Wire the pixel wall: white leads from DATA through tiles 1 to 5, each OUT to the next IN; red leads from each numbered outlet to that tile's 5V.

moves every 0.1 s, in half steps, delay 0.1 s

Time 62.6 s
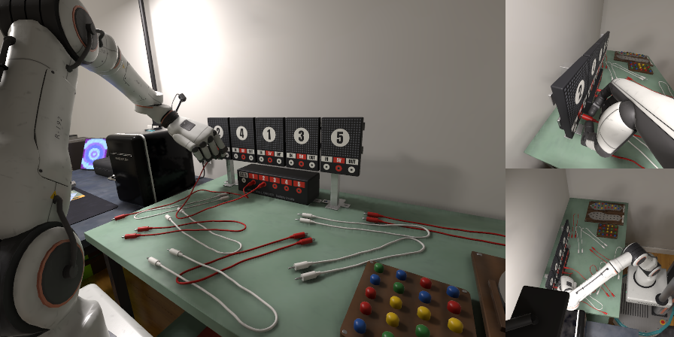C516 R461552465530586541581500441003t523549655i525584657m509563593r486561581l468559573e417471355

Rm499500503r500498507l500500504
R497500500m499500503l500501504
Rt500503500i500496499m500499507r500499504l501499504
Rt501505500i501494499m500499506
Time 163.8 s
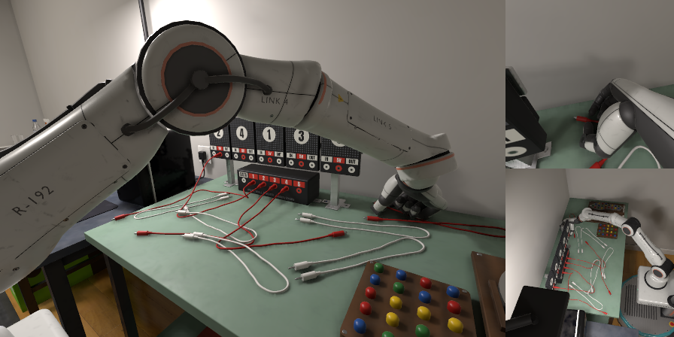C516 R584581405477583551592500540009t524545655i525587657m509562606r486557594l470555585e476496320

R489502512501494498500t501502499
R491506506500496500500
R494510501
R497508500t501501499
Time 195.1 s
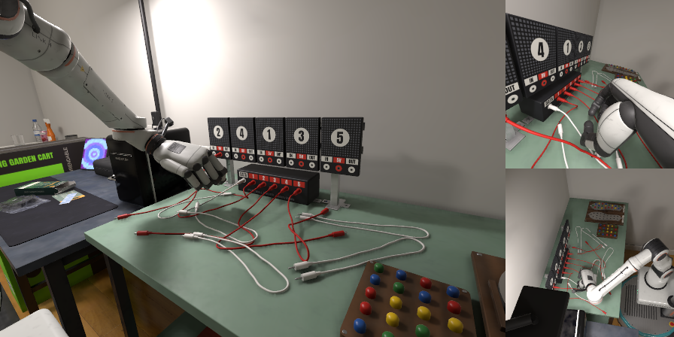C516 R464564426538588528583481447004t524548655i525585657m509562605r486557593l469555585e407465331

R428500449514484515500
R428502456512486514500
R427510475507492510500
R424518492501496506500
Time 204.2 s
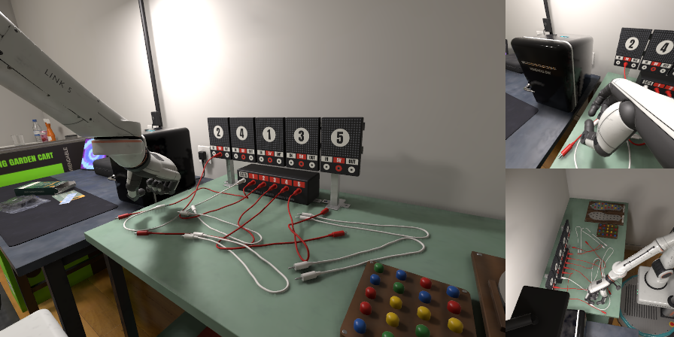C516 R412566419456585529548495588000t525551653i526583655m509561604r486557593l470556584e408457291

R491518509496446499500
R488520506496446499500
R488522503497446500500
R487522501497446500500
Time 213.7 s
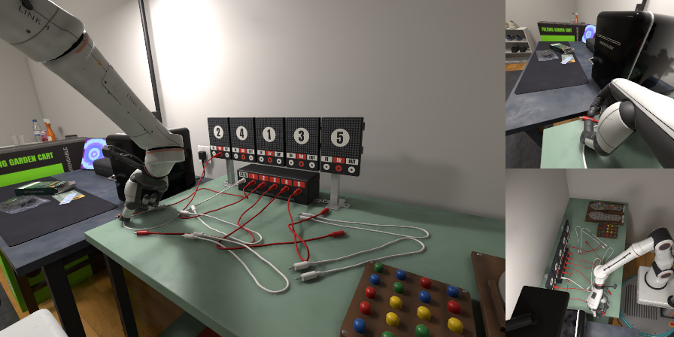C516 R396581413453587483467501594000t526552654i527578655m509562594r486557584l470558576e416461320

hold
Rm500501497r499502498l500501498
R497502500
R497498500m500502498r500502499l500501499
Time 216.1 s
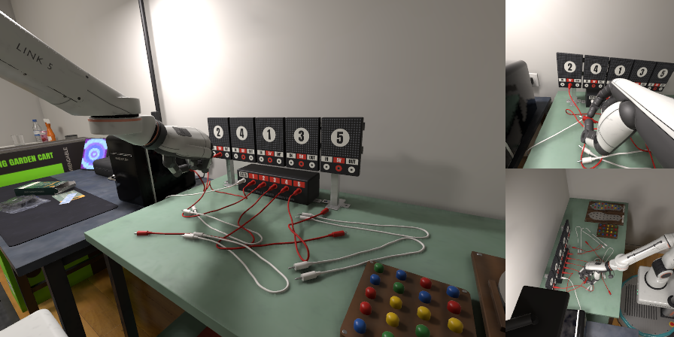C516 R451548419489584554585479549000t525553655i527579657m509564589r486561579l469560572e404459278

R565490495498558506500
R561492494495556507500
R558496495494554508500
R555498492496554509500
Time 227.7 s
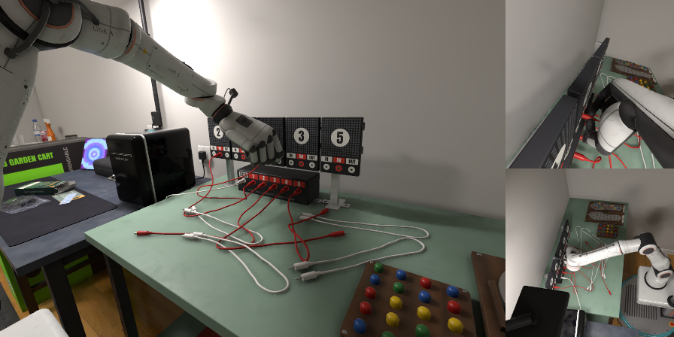C516 R505552434523592532580500441000t522555653i526580656m509564589r486561580l469559572e424470337

hold
hold
hold
hold
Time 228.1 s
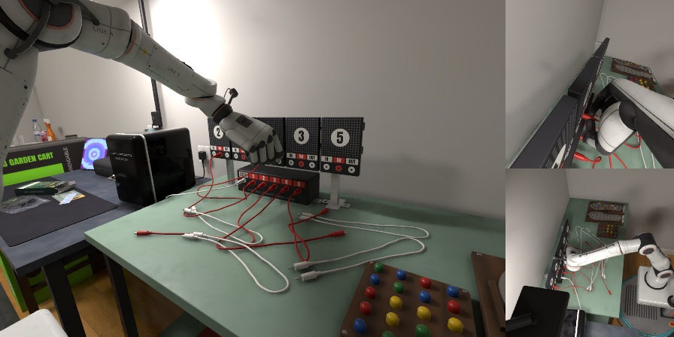C516 R505552434523592532580500441000t522555653i526580656m509564589r486561580l469559572e424470337

hold
hold
hold
Rt506523488i505476486
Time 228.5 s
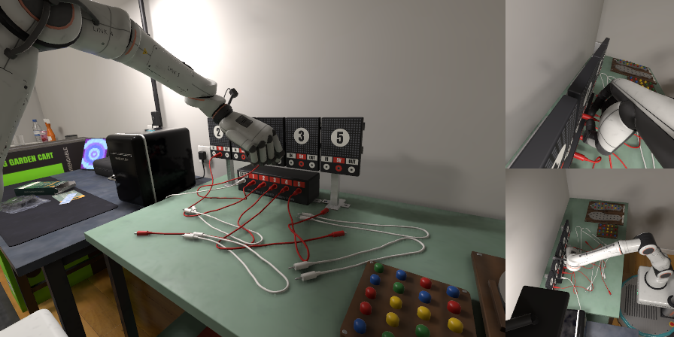C516 R505552434523592532580500441000t522555653i526580656m509564589r486561580l469559572e424470337

Rt502511495i502489494
Rt500499500i500499500
Ri500501500
Rt501498500
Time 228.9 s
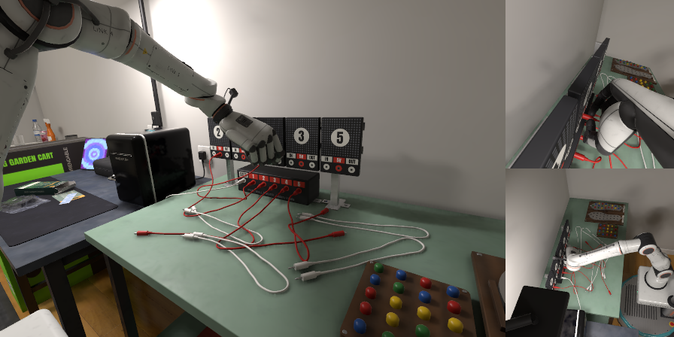C516 R505552434523592532580500441000t521554653i526582657m509564589r486561580l469559572e424470337

Rt501498499i500501499
Ri500501499
hold
hold
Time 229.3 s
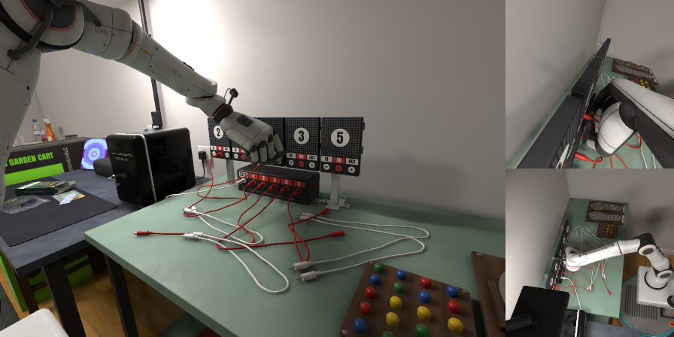C516 R505552435523592532581500441001t522551653i525584656m509564589r486561580l469559572e424470337

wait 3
R498500499
R497498498
R493494495m500500501r500500501l500500501
R488486489t502499501i500501500m500499507r500500504l500500504
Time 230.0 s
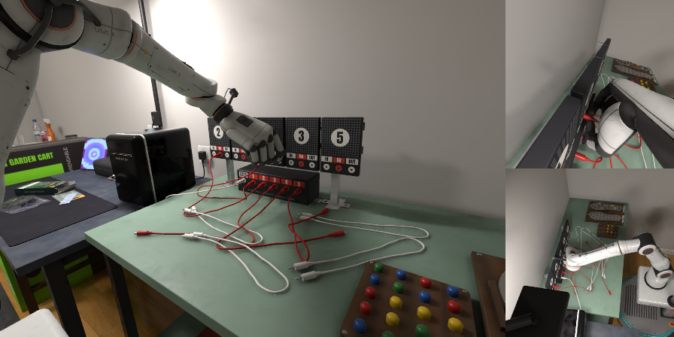C516 R505552434523592532581500441002t522551653i525584656m509564589r486561580l469559572e424470337

R484478481t502498502m500497510r500497508l499499505
R481472469501500498500m500498511r500498505l501498505
R479470458t501499501m500498506r500497508l502496506
R495480445503502495500m500500503r500498506l502497505
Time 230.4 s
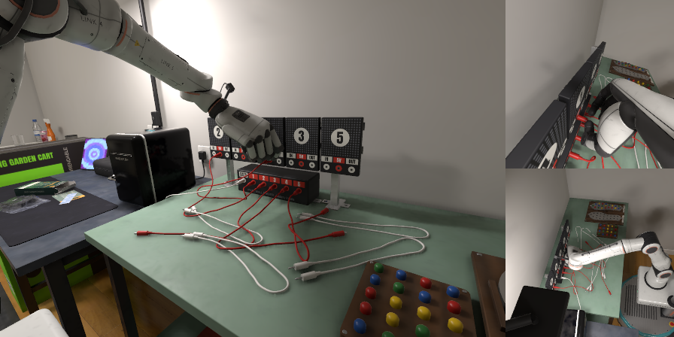C516 R502547430524592532581500441003t523549654i525585656m509561599r486559587l468558577e422467332

R521496439505504489500m500500503r500498505l501498504
R548516436508506486500r500500503l500500503
R563532439508506486500m500501503
R569546441508506489500m500501502
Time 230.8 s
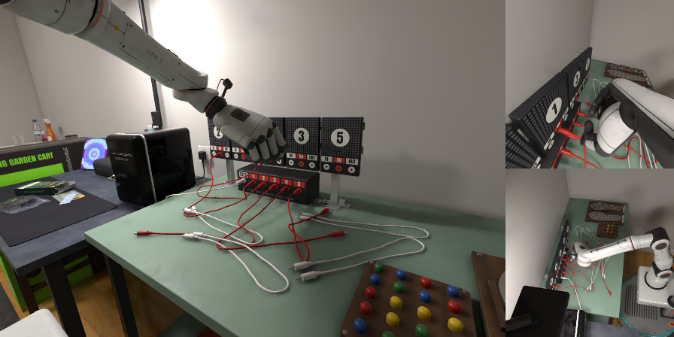C516 R507545418530588536580497439003t524549655i525585656m509560603r486557593l470555583e419462321

R568556443509506491500m500501502
R563562447506506495500
R560570447505506496500
R557572452504506498500
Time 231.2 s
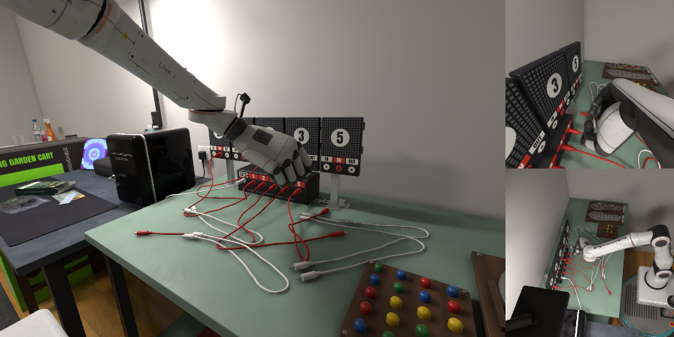C516 R522557405536584540577497437003t524549655i525585656m509561605r486557594l470555584e422462318

R551572456504508501500
R538560468
R524542477502504501500
R513522489
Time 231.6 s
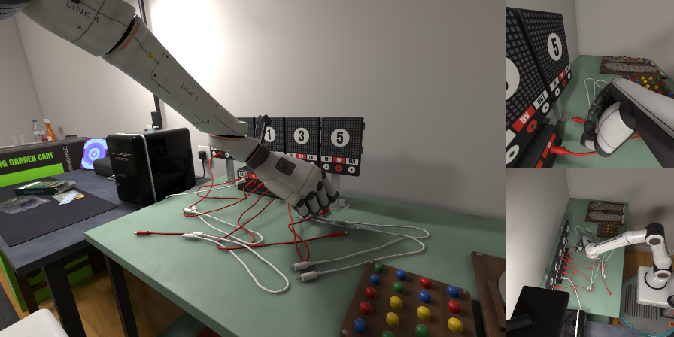C516 R533570397537583542575499434003t524549655i525585656m509561605r486557594l470555584e428464321

R503508495
hold
hold
R506504512
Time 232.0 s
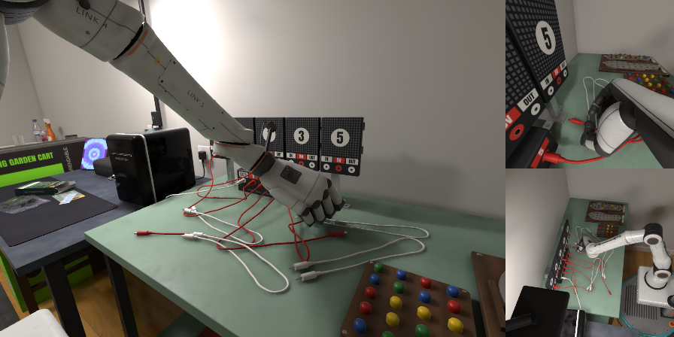C516 R535574395537583542574500433003t524549655i525585656m509561605r486557594l470555584e430464322

R516510522
R522516528500498500500
R525520527
R518524520501498498500
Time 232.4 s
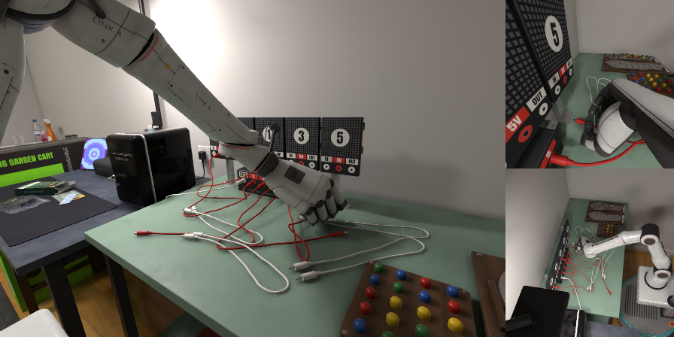C516 R539576399537583542575500433003t524549655i525585656m509561605r486557594l470555584e433467325

R507526510
R499520504
R498512503
hold
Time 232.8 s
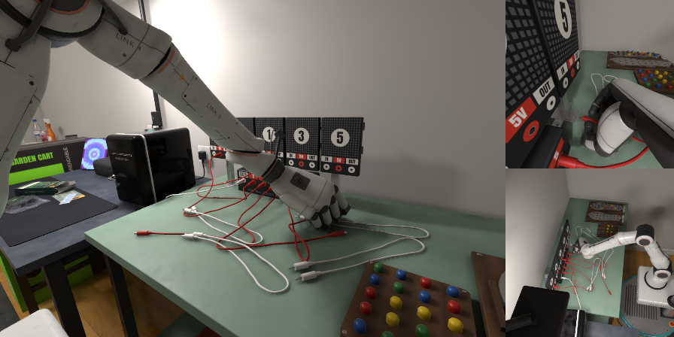C516 R542581402537583542575500434003t524549654i525585656m509561605r486557594l470555584e436470329

R497508500t500499501
Rr499499501
Rt500498501
hold
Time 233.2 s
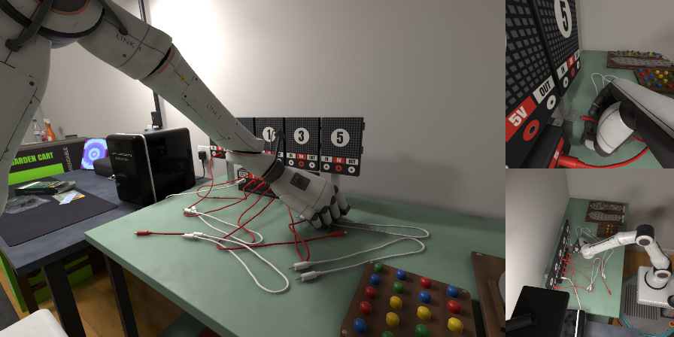C516 R541581402537583542575500434003t524549654i525585656m509561605r486557593l470555584e436470329

hold
hold
hold
hold
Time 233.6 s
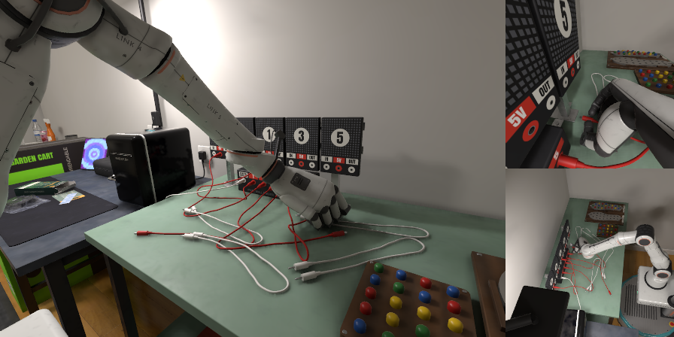C516 R542581402537583542575500434003t525549654i525585656m509561605r485557594l470555584e436470329

Rt500498502r501500501
hold
Rt499498502
hold
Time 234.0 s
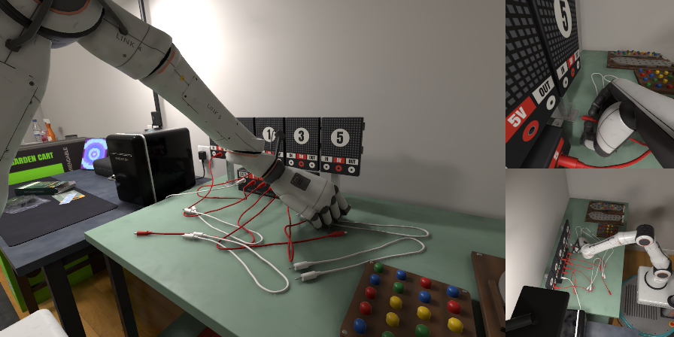C516 R542581402537583542575500434003t525549654i525585656m509561605r486557594l470555584e436470329

Rt499497502
hold
Rr499501500
hold
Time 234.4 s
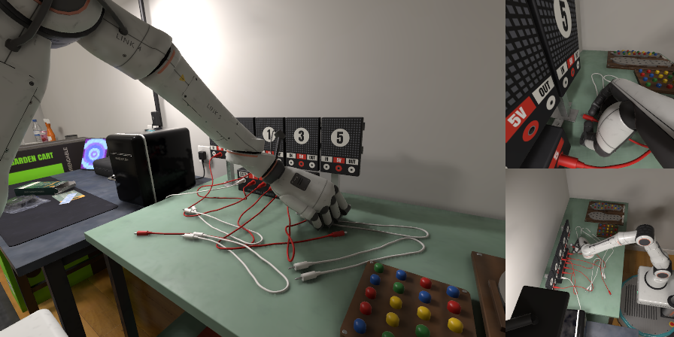C516 R542581402537583543575500434003t525549654i525585656m509561605r486557594l470555584e436470329

Rt498497502
Rt499504501i500496501
Rt499504500
Ri500495500
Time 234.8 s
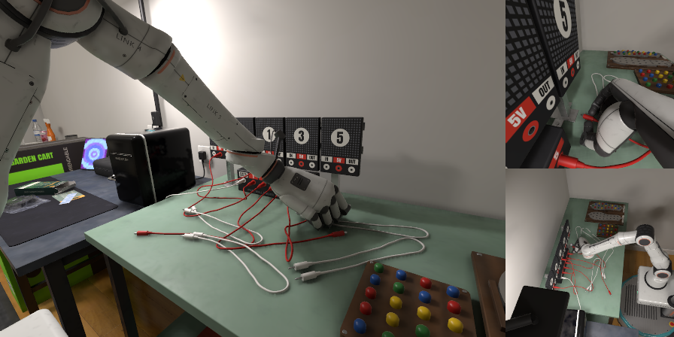C516 R542581402537583543575500434003t525549655i525585656m509561605r486557594l470555584e436470329

Rt499504500i500495500
Rt499499500i500499500
Rt500503498i501496498m500500499r500500498l501500499
Rt500506497i501493496m500500495r500500496l501501496
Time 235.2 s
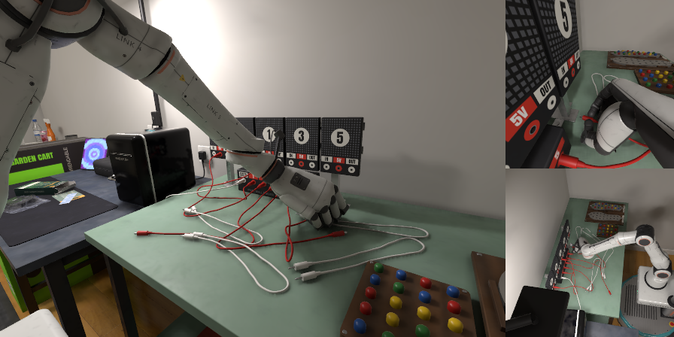C516 R542581402537583543575500434000t525552655i526581657m509561605r486557594l470555584e436470329

Rt500508497i501491496r500500496
Rm500500495r500500496l501501496
Rm500500495r500500496l501501497
Rr500501496l501501497
